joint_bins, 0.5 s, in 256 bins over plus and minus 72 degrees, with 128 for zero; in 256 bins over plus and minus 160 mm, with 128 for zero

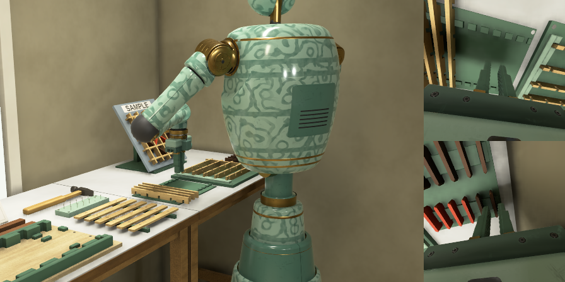R joints 31 25 -28 82 68 -118 32, 484 -292 46, 4 -8 -100, 47 -88 9, 16. L joints 16 46 -44 124 81 -117 120, 302 233 65, 0 -1 -100, 47 -88 0, 15. Torso joints 413. Base. Camera -1448 1177 569, 83 -52 -20, -53 -85 0

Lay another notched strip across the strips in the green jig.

128 128 128 128 128 128 128 36 103 153 143 132 117 161 104 35 128 128 128 128
